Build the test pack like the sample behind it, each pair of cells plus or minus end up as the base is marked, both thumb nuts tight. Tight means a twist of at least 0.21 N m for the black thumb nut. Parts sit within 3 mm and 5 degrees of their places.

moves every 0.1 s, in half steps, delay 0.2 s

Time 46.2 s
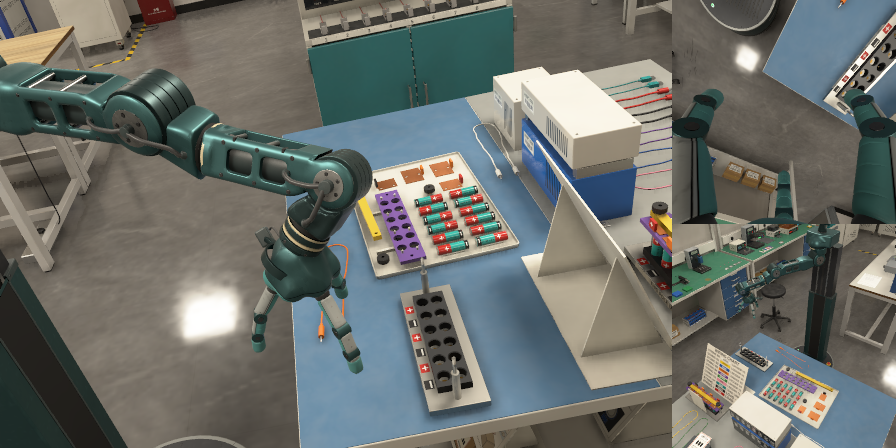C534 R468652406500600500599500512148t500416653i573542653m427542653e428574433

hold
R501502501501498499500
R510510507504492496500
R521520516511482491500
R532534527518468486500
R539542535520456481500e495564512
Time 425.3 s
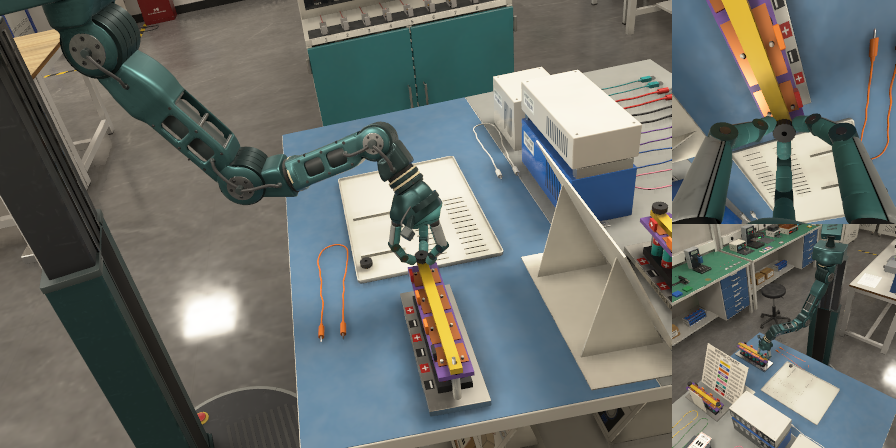C534 R509690487500600501434500575023t500481652i517510652m484509652e433643507

R500498500499600501500i486489492m515489491
R500498500500602503500i486489492m515489491
R500498500501600501500t500510495i488490493m512490493
R500498500500586500500t500504498i495496497m505496497
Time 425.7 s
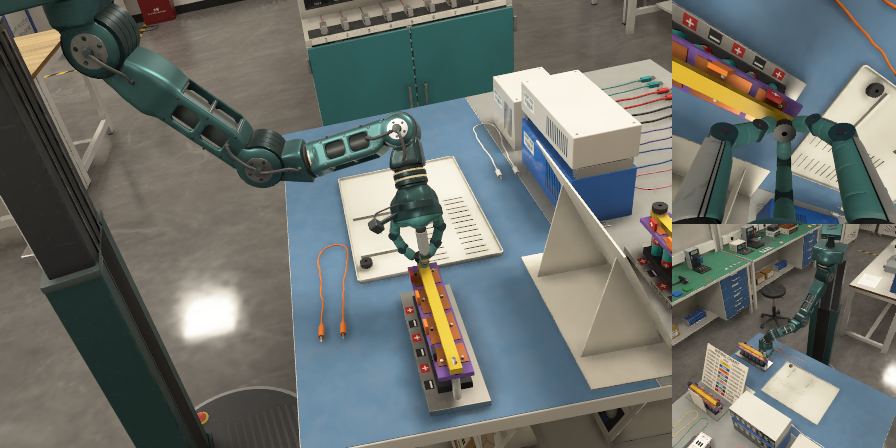C534 R509690487500600500510500599022t500481652i517510652m484509652e447632508

R500498500500568500500t500499500i501500500m499500500
R500498500500524500500t500499500
R500498500500474500500t500499500i501501500m499501500
R500500500500434500500t500498500i501501500m498501500
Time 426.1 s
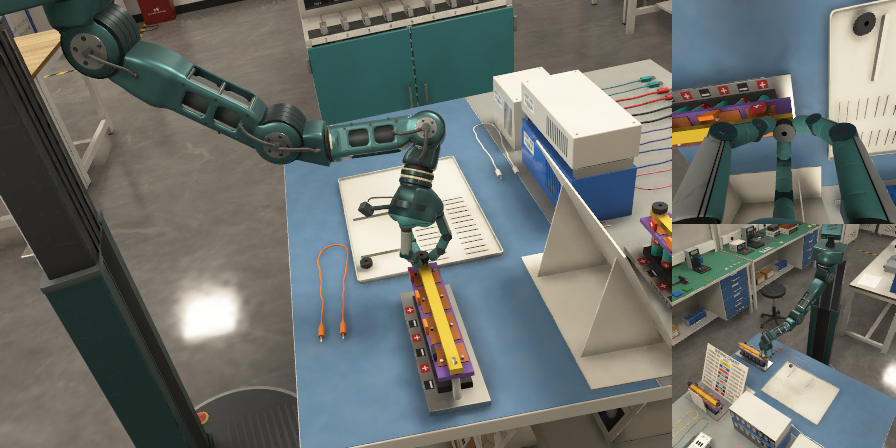C534 R509690487500600500562500579025t500479652i519511652m482510652e454623506

R499500501500412500500t500496500i503502500m497502500
R499500501500402500500t500497500
R500500500500400500500i501501500m497502500
R499500499499398499500t500499500
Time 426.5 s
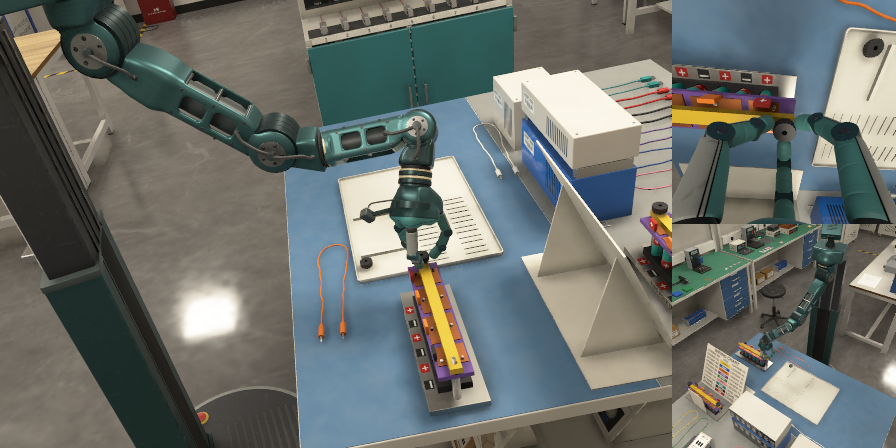C534 R509690487500600500517500599031t500476652i521512652m480511652e445633508

R499500499500400497500t500501500i499499500m501499500
R499500499500400500500t500504500i496498500m504498500
R499500499500400500500
R499500499499412499500t500504500i496498500m504498500
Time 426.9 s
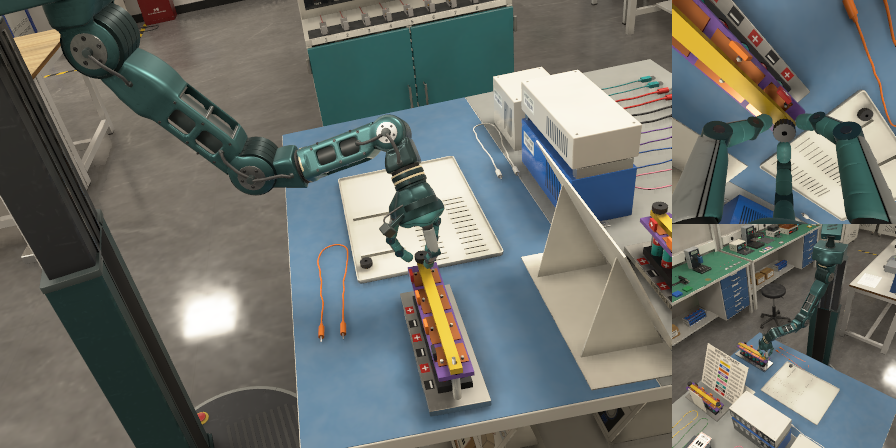C534 R509689487500600501447499585032t500476652i521512652m479512652e434642507

R500500500500432497500t500504500i496498500m504498500
R501500499501478499500t500504500i496498500m500500499
R500498497500526500500t500503499i495497498m505497498
R500500500501566501500t500507496i489494494m512493494
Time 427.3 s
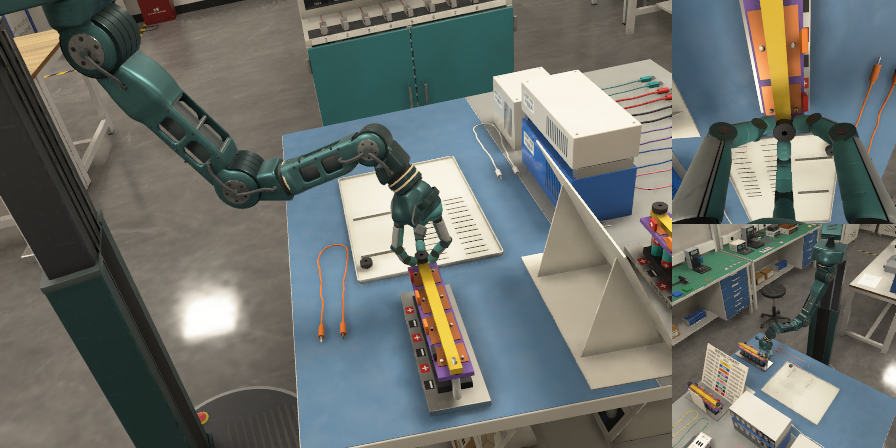C534 R509689487500600500410500543025t500480653i518511653m482510653e429645505

R499500501501588501500t500512493i484491490m518490490
R500498500500598500500t500510495i486492492m515491492
R501498501499602501500t500511495i485492492m516491492
R501498501499602501500
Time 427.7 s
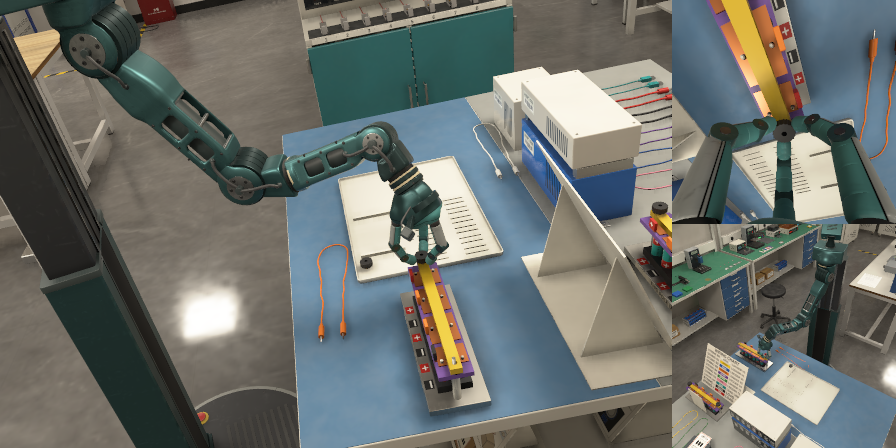C534 R509689487500600501441499581022t500481652i516509652m483510652e435641507

R501498501499602501500
R501498501500600500500
R503498500500600500500t500510496i487493493m513492493
R501498499500588500500t500504498i494497497m506497497
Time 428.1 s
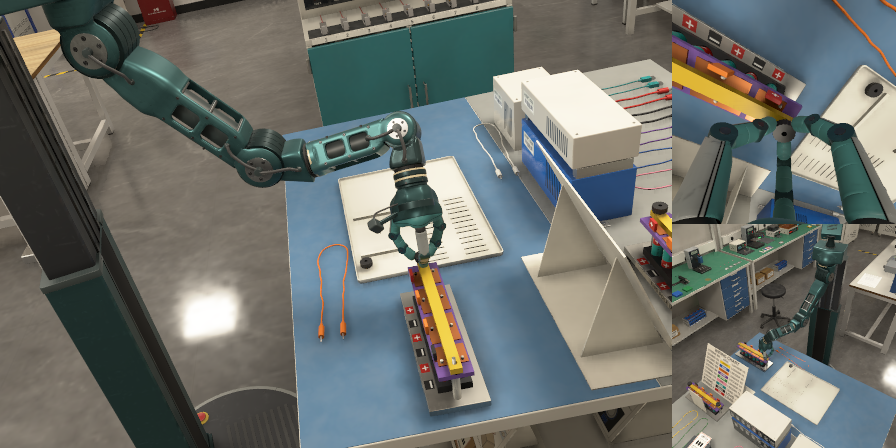C534 R509690487500600500510500599022t500481652i517510652m483510652e446632508

R501496499500568503500t500499500i500500501m499500500
R500498500501522501500t500499500i501500500m499501500
R501498499501474501500t500498500i501501500m499501500
R500500500500434500500t500498500i501501499m498501500
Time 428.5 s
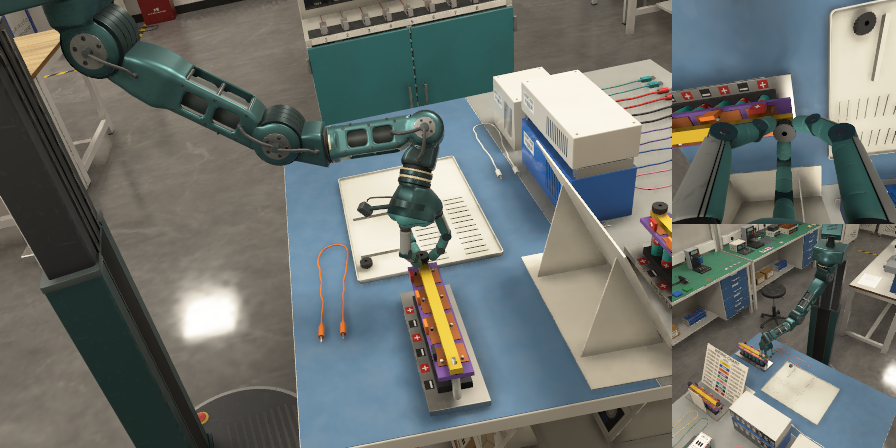C534 R509689487500600500561500579025t500480652i518511653m482510652e454623506

R499500501500412500500t500496500i502501499m497502500
R497500503500402500500t500498500
R499500501500400500500i502501500m498501500
R500502500500400500500t500499500m498501500
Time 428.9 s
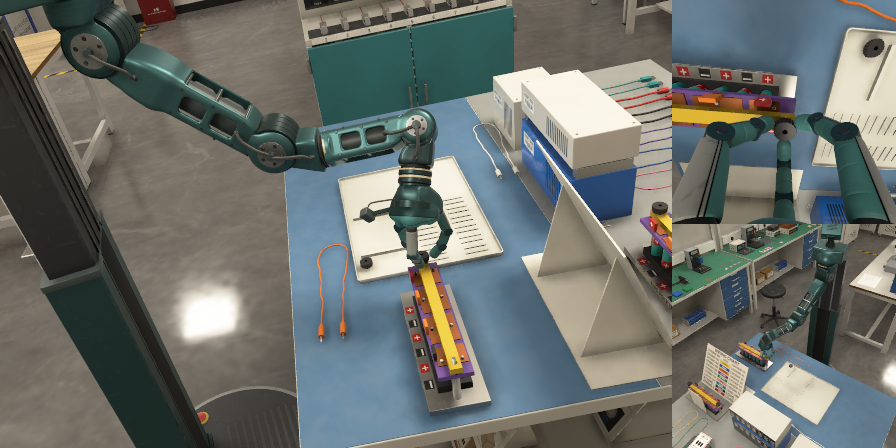C534 R509689487500600500517500599031t500476652i520512652m480512652e445634508

R499502499500400500500t500501500i499500500m501499500
R499500499499400499500t500504500i496498500m504498500
R499500499500400497500
R499500499501414499500t500504500i496498500m504498500
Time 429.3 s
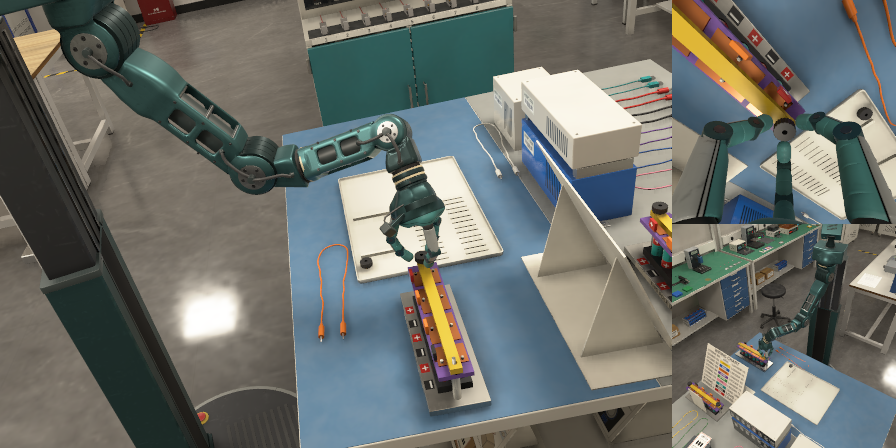C534 R509689487499600500447499585032t500476652i521512652m479512652e434642507

R499500499500432500500t500504500i496498500m504498500
R501500499500458500500t500501500i498499499m502499499
Rt500505497i492496496m508495496
Rt500510495i486492493m514492492
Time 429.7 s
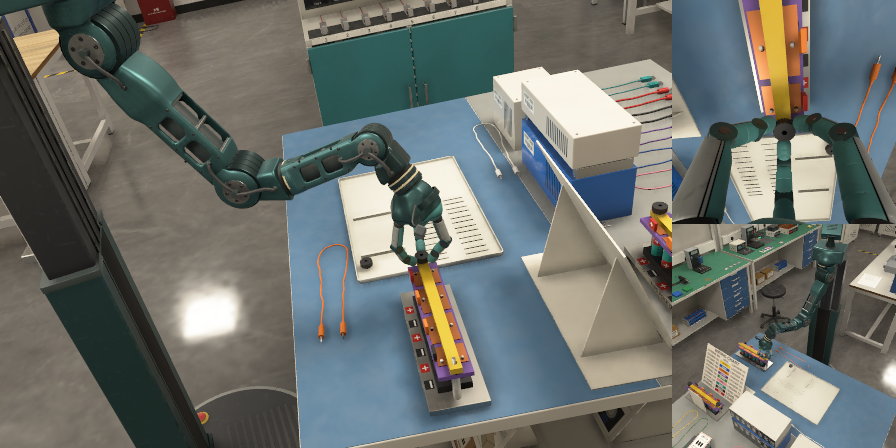C534 R509689487500600500409500542025t500480653i518510653m482510653e429644504

R500500500t500512495i484491492m517490491
Rt500511495m516491491
R500498500500518500500
R500500500500542500500
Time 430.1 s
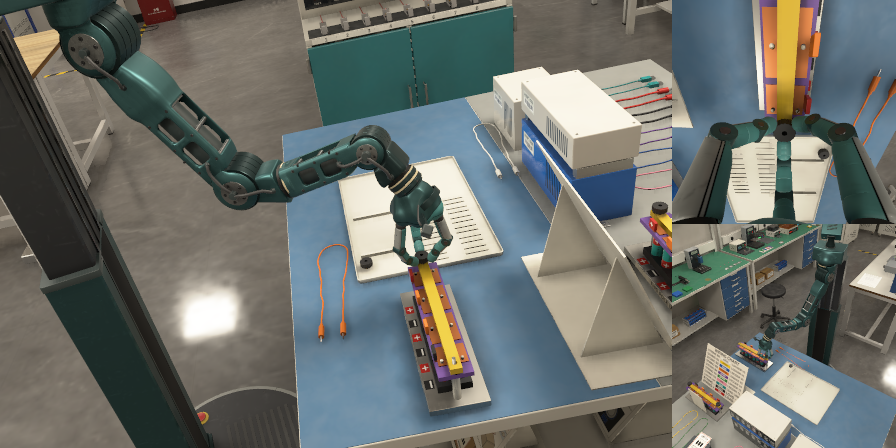C534 R509689487500600500408500539022t500482652i517510652m483510652e429645504

R500500500500568500500
R500500500500588500500
R500500500499598501500
R500500500499602501500
